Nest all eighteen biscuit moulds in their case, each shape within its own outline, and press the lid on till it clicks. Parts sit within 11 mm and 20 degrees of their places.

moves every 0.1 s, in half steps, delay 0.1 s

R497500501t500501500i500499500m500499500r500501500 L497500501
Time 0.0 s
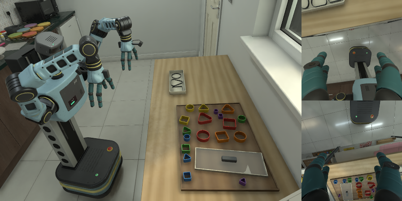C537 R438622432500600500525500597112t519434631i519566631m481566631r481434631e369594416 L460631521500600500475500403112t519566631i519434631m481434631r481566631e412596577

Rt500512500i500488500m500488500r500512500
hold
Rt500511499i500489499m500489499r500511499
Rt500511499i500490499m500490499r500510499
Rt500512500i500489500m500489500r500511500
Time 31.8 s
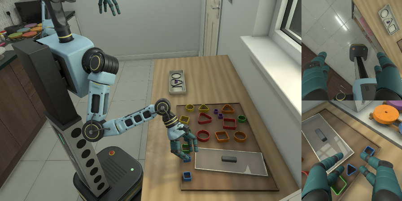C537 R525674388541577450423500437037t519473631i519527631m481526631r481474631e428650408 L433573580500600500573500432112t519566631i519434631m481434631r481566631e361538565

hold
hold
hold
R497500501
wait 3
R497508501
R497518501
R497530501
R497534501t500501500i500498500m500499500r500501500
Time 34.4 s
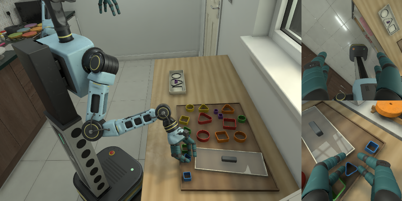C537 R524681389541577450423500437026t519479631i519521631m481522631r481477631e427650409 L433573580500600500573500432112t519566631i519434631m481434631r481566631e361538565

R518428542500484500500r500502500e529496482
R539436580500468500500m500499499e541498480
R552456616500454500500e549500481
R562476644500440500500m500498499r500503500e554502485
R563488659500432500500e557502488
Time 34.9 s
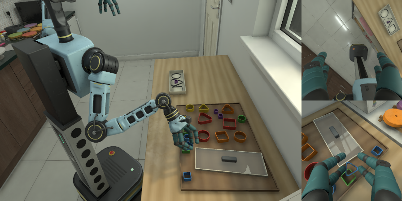C537 R531669402549577458435500424026t519479631i519521631m481523631r481478631e434650406 L433573580500600500573500432112t519566631i519434631m481434631r481566631e361538565

R557494668500426500500e558500489
R552498670502422501500e562498491
R544500673503420499500e564496491
R539500675503418499500m500497500e569494494
R529498678503418499500r500502499e574492498
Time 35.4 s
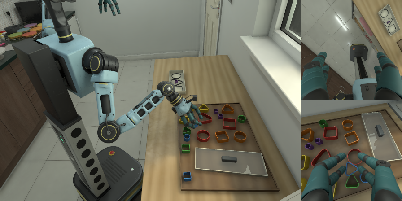C537 R541669431561577482473499404026t519479631i519521631m481523631r481478632e444650405 L433573580500600500573500432112t519566631i519434631m481434631r481566631e361538565

R523498678503416499500e581492503
R514500678502416501500e583490508
R507500680502416501500m500497499e589488515
R499498679502416501500r500503499e591486522
R490498679504414502500e593484531
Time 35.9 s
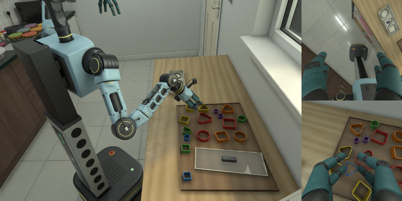C537 R546669467562577516527499404026t519479631i519521631m481522631r481478631e460648406 L433573580500600500573500432112t519566631i519434631m481434631r481566631e361538565

R482498678504414500500m500497499e594482540
R476498676504416500500e590484554
R470498676503418499500
R465496676502418501500
R459496675502420501500m500496499
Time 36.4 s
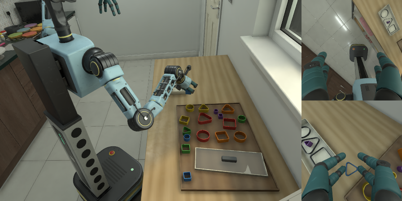C537 R543669502543577547574499433026t519479631i519521631m481522631r481478631e478646415 L433573580500600500573500432112t519566631i519434631m481434631r481566631e361538565

R455496674502424501500
R451498668504428500500
R451502659504436500500
R453510638504446500500
R460520615503458499500r500504499
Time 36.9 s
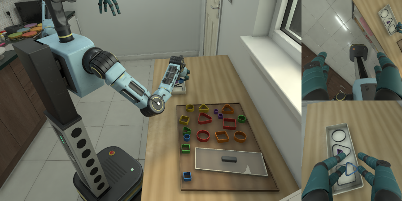C537 R534669536516577561597500476026t519479631i519521631m481522631r481478631e490645436 L433573580500600500573500432112t519566631i519434631m481434631r481566631e361538564

R470530580503472499500
R480534548502484501500
R488528523502492501500
R494518510
hold
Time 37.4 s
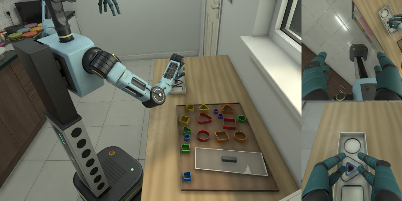C537 R528675552503577564600500495026t519479631i519521631m481522631r481478631e491644450 L433573580500600500573500432112t519566631i519434631m481434631r481566631e361538564

Rm500496500
hold
hold
hold
Rm500496499
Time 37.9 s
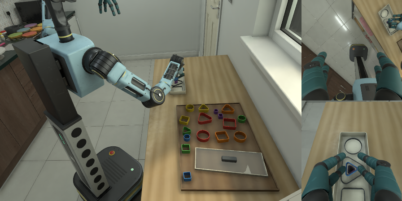C537 R528676552503577564600500496026t519479631i519521631m481522632r481478631e490645450 L433573580500600500573500432112t519566631i519434631m481434631r481566631e361538565

R499500497
R499502497500502500500
R499504497501504498500
R499508497m500496498r500505499
R498514499
R498518499500498500500
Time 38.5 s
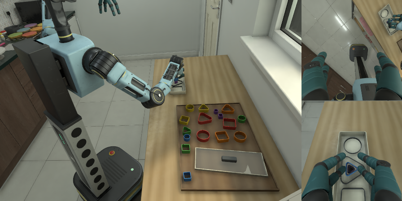C537 R528677552504576564600500494026t519479631i519521631m481522631r481478631e490645449 L433573580500600500573500432112t519566631i519434631m481434631r481566631e361538565

R498522499
R498522499
R498520499
R498516499
R498512499t500495500i500505500m500502499r500499500
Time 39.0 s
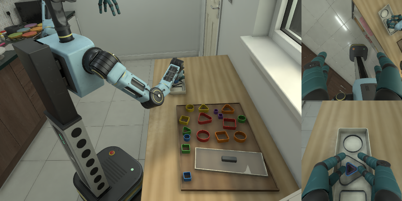C537 R528681552503576564600500495026t519479631i519521631m481522631r481478631e489646450 L433573580500600500573500432112t519566631i519434631m481434631r481566631e361538565

Rr500498500
Rm500503500r500497500
Rr500497500
Ri500501500m500503501r500497500
hold
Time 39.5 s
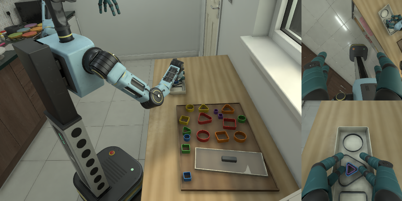C537 R528683552503576564600500495036t519474631i519526631m481526631r481474631e489646450 L433573580500600500573500432112t519566631i519434631m481434631r481566631e361538565

hold
R499480497
R499460493
R498440473
R498432445
R498444400500504500500
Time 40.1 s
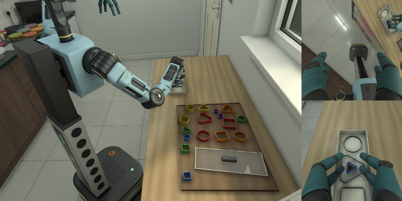C537 R528677550503576564600500495036t519474631i519526631m481526631r481474631e490645449 L433573580500600500573500432112t519566631i519434631m481434631r481566631e361538565

R501460360500506500500t500494500i500506500m500506500r500494500
R499480331500508500500
R500490319499508502500t500495500
R497496315499508502500i500503500r500497500
R497498315497508501500
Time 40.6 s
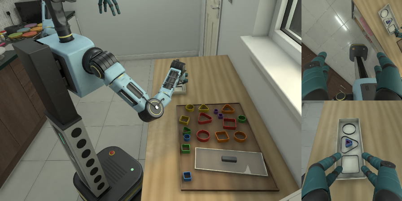C537 R529671518507576565599500489047t519468631i519532631m481532631r481468631e486642418 L433573580500600500573500432112t519566631i519434631m481434631r481566631e361538565

R497498315498508499500
R497498315498508499500
R498498314498510499500
R499498312497510501500
R499500310496510500500
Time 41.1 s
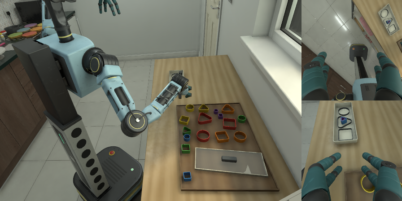C537 R529670483511576565599500483048t519468631i519532631m481532631r481468631e467636395 L433573580500600500573500432112t519566631i519434631m481434631r481566631e361538565

R499500310496510500500
R500500314498510499500
R499502322498510499500
R499506342
R498508366497506501500
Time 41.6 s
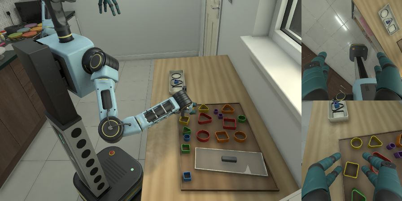C537 R530671448515576563597500477048t519468631i519532631m481532631r481468631e449634389 L433573580500600500573500432112t519566631i519434631m481434631r481566631e361538565

R498514398
R499518428
R498518458
hold
hold
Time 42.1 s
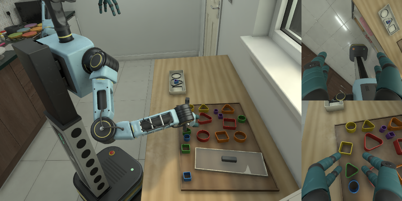C537 R530674434516576563597500475048t519468631i519532631m481532631r481468631e446633388 L433573580500600500573500432112t519566631i519434631m481434631r481566631e361538565

hold
hold
hold
R498508499
R497518501501502498500
R497530501
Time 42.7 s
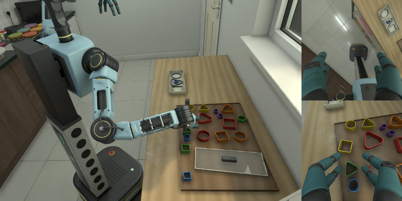C537 R530675434516577562597500475048t519468631i519532631m481532631r481468631e446633388 L433573580500600500573500432112t519566631i519434631m481434631r481566631e361538565

R497536501i500499500m500499500r500501500
R498532499t500508499i500487498m500487498r500513498
R498526499t500503500i500497500m500497500r500503500
R498516499t500512498i500483496m500483496r500518496
Rt500499501i500503501m500503501r500497501
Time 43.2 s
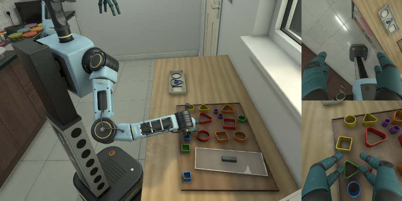C537 R530681434517576562597500474037t519472631i519526630m481526631r481473631e445635390 L433573580500600500573500432112t519566631i519434631m481434631r481566631e361538565

Rm500504501
Rt500497501i500505502m500502501r500499501
Rm500499500r500501500
Rr500502500
Rm500498500
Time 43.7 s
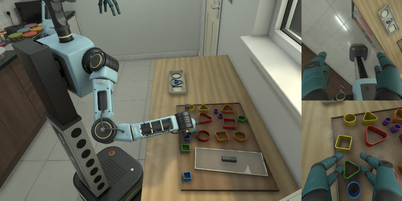C537 R530682434517576562597500474037t519473631i519526631m481528631r481472631e445636390 L433573580500600500573500432112t519566631i519434631m481434631r481566631e361538565

hold
hold
R498480499
R497460503r500502500
R497438524m500498500
R497428555500498500500
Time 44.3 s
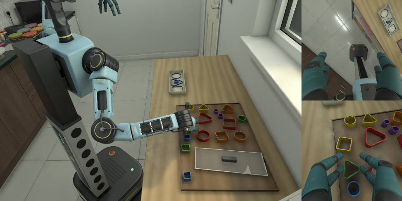C537 R530677435517576562597500474037t519473631i519526631m481527631r481473632e445635389 L433573580500600500573500432112t519566631i519434631m481434631r481566631e361538565

R497438602500496500500m500498499r500502499
R497456641500494500500m500498499
R496474669500492500500
R497486682502492501500m500497499r500502499
R495492688503490499500
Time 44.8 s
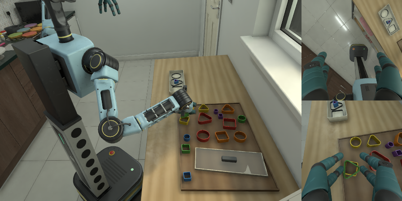C537 R530669460514577562597500478037t519473631i519526631m481527631r481473631e455635390 L433573580500600500573500432112t519566631i519434631m481434631r481566631e361538565

R494494690503490499500e616498538
R494496690501488498500r500503500
R495496688501490498500m500498500
R496498686501490498500
R496496686503490499500e606518616
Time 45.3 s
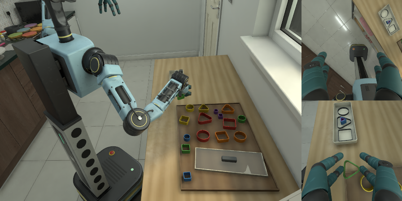C537 R529669498509577563599500485037t519473631i519526631m481527631r481473631e480634401 L433573580500600500573500432112t519566631i519434631m481434631r481566631e361538565

R497496684503490499500m500497500r500503500e585534640
R496496686503490499500e565544660
R496496686501490498500e547538670
R494500679501490498500r500504499
R494508659
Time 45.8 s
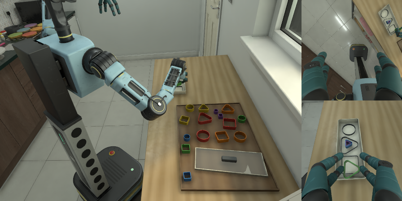C537 R529669530505577563600501490036t519473631i519526631m481527631r481473631e491640424 L433573580500600500573500432112t519566631i519434631m481434631r481566631e361538564

R493518633502494496500
R495530593
R495536556m500496499
R495530528
hold
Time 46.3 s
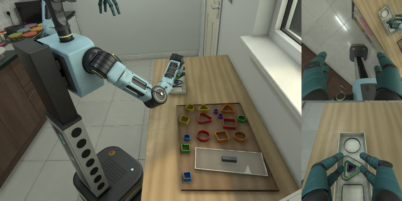C537 R528675552504577564600500494036t519473631i519526631m481527631r481474631e492643448 L433573580500600500573500432112t519566631i519434631m481434631r481566631e361538564

hold
hold
R498502499
hold
Rm500496499
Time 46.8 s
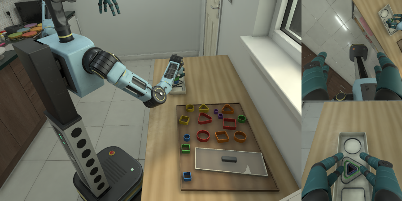C537 R528676552504577564600500493036t519473631i519526631m481527631r481474631e492643449 L433573580500600500573500432112t519566631i519434631m481434631r481566631e361538564

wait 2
R501500498
R501502498500502500500
R501506498
R500512500m500496499
R498518499500500500500
R498520499500498500500
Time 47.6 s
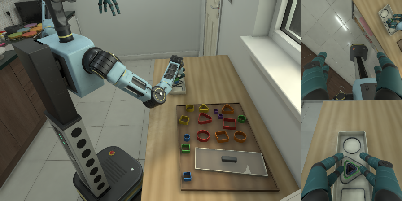C537 R529677552505577564600500493036t519473631i519526631m481526631r481474631e492643449 L433573580500600500573500432112t519566631i519434631m481434631r481566631e361538565

R496522498
R496522498500498500500
R498520499
R498514499t500496500i500505500m500501500r500499499
hold
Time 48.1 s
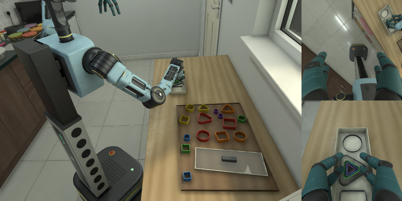C537 R528682552504577564600500494037t519473631i519526631m481526631r481473631e491644449 L433573580500600500573500432112t519566631i519434631m481434631r481566631e361538564

Rm500502500r500498499
R499500497m500502500
Rm500503500r500498501
Rr500498501
hold
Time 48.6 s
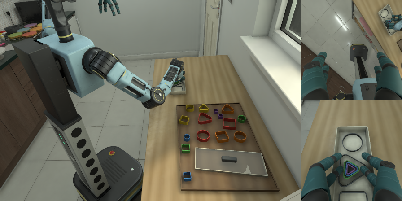C537 R528683552504577564600500494045t519470631i519531631m481530631r481470631e491644449 L433573580500600500573500432112t519566631i519434631m481434631r481566631e361538565

hold
R498480499
R500462496
R506440479500502500500
R516432455500506500500
R531442413500514500500
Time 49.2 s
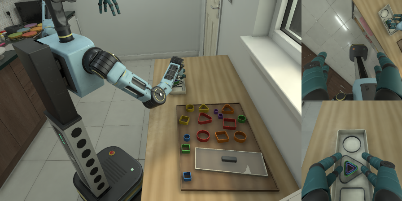C537 R529677551504577564600500493045t519470631i519531631m481530631r481470631e492644448 L433573580500600500573500432112t519566631i519434631m481434631r481566631e361538565

R546460376500522500500t500494500i500506500m500506500r500494500
R555478348500530500500t500493500i500507500m500507500r500493500
R560490337500536500500
R561496333500540500500
R562498331500542500500
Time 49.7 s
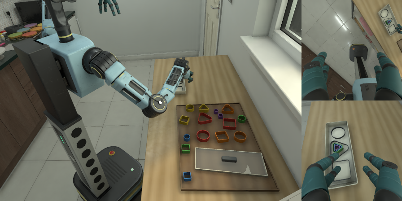C537 R539671526515576563597500476057t519463631i519537631m481536631r481464631e492641429 L433573580500600500573500432112t519566631i519434631m481434631r481566631e361538565

R564498332498542499500
R564498332498542499500
R562498337498538499500
R559500345498536499500
R551504363498530499500
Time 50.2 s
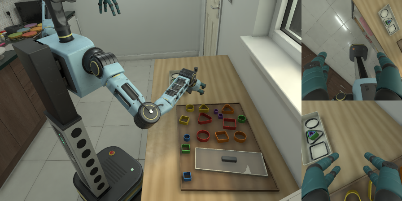C537 R552671494531576557587501451058t519463631i519537631m481537631r481463631e485635407 L433573580500600500573500432112t519566631i519434631m481434631r481566631e361538565

R544508382498524499500e466490462
R532514411498516499500
R522518435498512499500
R511516463
R506512481
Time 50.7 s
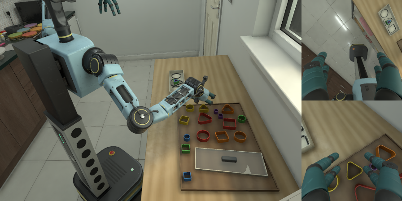C537 R560673474538576552580501440058t519463631i519537631m481537631r481463631e478634399 L433573580500600500573500432112t519566631i519434631m481434631r481566631e361538565

hold
hold
hold
hold
R497508501
R499518502
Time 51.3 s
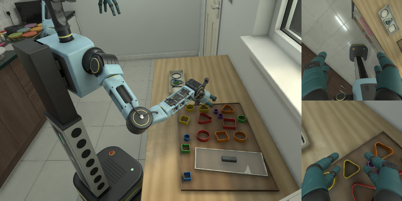C537 R561674473539577551579500439058t519463631i519537631m481537631r481463631e477634399 L433573580500600500573500432112t519566631i519434631m481434631r481566631e361538565

R499528502
R500534500t500504500i500496500m500497500r500503500
R498532499t500509499i500487498m500487498r500513498
R498524499t500503500i500497500m500497500r500503500
R498514499t500512498i500482497m500482497r500518497
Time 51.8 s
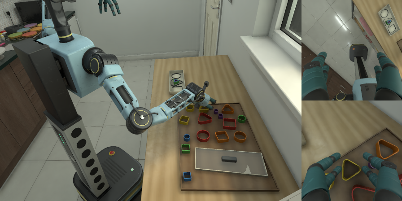C537 R561680473539576551579500439045t519469631i519530631m481530630r481469630e477636400 L433573580500600500573500432112t519566631i519434631m481434631r481566631e361538565

R496508500498500499500t500498501i500504501m500504501r500497501
R497504501r500497501
Rt500496501i500506501m500502501r500499501
Rm500499500
R498498499m500498500r500502500
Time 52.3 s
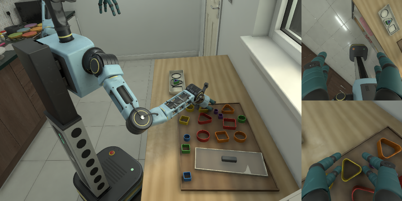C537 R561682473539577550579500439047t519468631i519531631m481533631r481468632e477636401 L434573580500600500573500432112t519566631i519434631m481434631r481566631e361538565

hold
hold
hold
Rm500498500
Rr500501499
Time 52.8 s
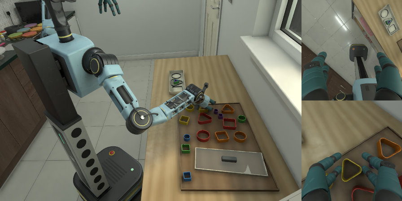C537 R561682473539577550579500439046t519469631i519531631m481532631r481468632e477636401 L433573580500600500573500432112t519566631i519434631m481434631r481566631e361538565

Rr500502499
hold
hold
R498480499m500498500
R497460503
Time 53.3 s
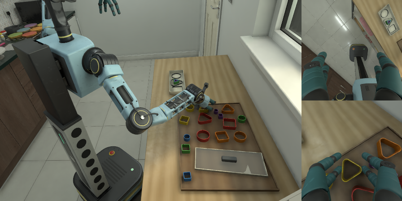C537 R561681473539577550579500439046t519469631i519531631m481532631r481469631e477636401 L433573580500600500573500432112t519566631i519434631m481434631r481566631e361538565

R489436521500496500500r500502500
R479428547500492500500
R464436589500484500500m500497499e540482514
R449454626500476500500e553486530
R438474652500468500500
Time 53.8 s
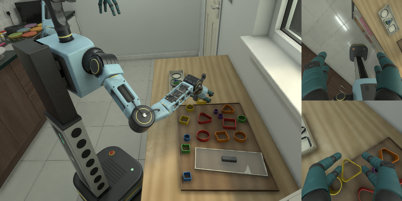C537 R556670484536577553583499444046t519469631i519531631m481531631r481468631e482633402 L433573580500600500573500432112t519566631i519434631m481434631r481566631e361538565

R432486662502462501500r500503500
R430494668502456501500
R429496670502454501500
R428496672502454501500
R428496672502454501500
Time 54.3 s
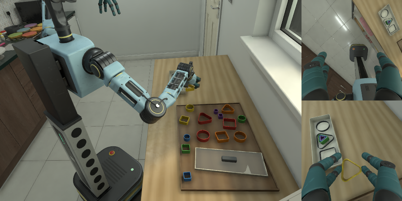C537 R545669513522577560594500465046t519469631i519531631m481531631r481469631e491635414 L433573580500600500573500432112t519566631i519434631m481434631r481566631e361538564

R430498668503458499500
R433502660503462499500
R440510642503468499500m500497500
R448520617503476499500r500504499
R462530582501484498500
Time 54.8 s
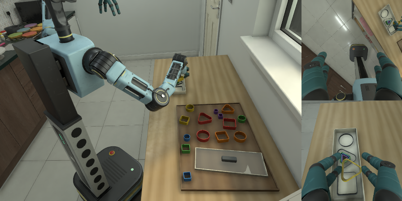C537 R532670544506577564600500490046t519469631i519531631m481531631r481469631e495640439 L433573580500600500573500432112t519566631i519434631m481434631r481566631e361538564

R475536550
R486530524
R494520510502498501500
hold
Rm500496500
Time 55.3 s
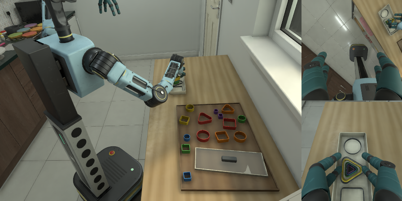C537 R528676552503577564600500496046t519469631i519531631m481531631r481469631e493642449 L433573580500600500573500432112t519566631i519434631m481434631r481566631e361538564

hold
hold
R496500498
R496504498
R496508500r500503500
R498514499m500496499
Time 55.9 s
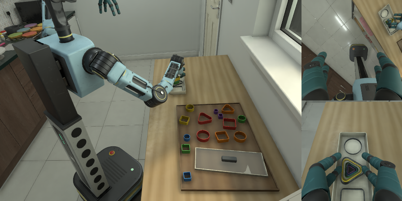C537 R528676553502576564600500496046t519469631i519531631m481531631r481469631e493642448 L433573580500600500573500432112t519566631i519434631m481434631r481566631e361538564

R498518499
R498522499m500496499
R498522499
R498520499
R498516499
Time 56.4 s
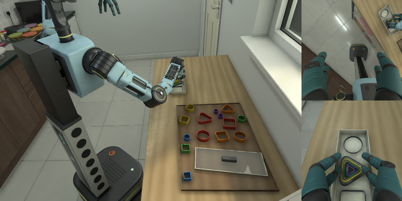C537 R528680553502577564600500496046t519469631i519531631m481531631r481469631e492643449 L433573580500600500573500432112t519566631i519434631m481434631r481566631e361538564

R498512499t500497500i500504500m500501500r500500499
R498508499r500499500
Rt500497500m500502500
Rr500499500
Rm500502500r500498500
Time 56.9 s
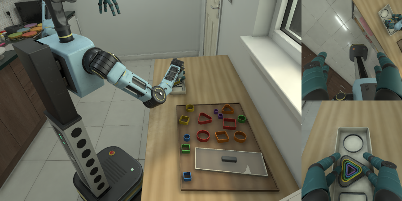C537 R528683553502577564600500496052t519466631i519534631m481532631r481467631e492644449 L433573580500600500573500432112t519566631i519434631m481434631r481566631e361538564

Rm500502500
Rm500502500
Rr500498500
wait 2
R498480499r500498500
R500460496499502497500
R513440479501508498500
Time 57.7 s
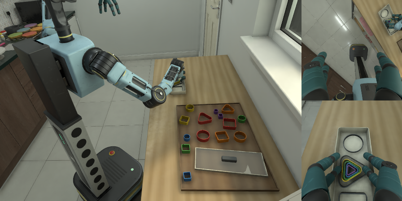C537 R528681553503577564600500496053t519466631i519535631m481534631r481465631e492643449 L433573580500600500573500432112t519566631i519434631m481434631r481566631e361538564

R528432457500518500500r500500501
R556444421500536500500r500501500
R579462392500552500500t500494500i500506500m500506500r500495500
R592480373500566500500t500493500i500507500m500508500r500493500
R597490367500576500500
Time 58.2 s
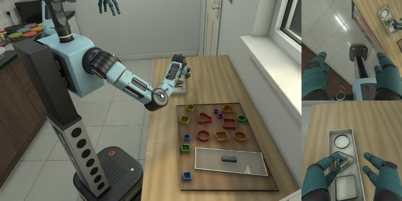C537 R537671541515576563597500476058t519463631i519537631m481537631r481463631e494642441 L433573580500600500573500432112t519566631i519434631m481434631r481566631e361538564

R596494369500580500500
R593498372500584500500e486496445
R592498375500584500500i500501500e489496459
R590500375498586499500
R587500376498586499500
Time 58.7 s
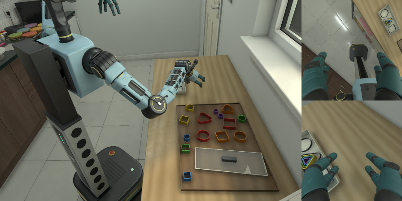C537 R559671513547577544567501426067t519459631i519541631m481542631r481458631e491641426 L433573580500600500573500432112t519566631i519434631m481434631r481566631e361538565

R587498376498586499500
R589498372499586497500
R590500368499584497500e506500513
R591500366498582499500e515492517
R590500368498576499500e521488522
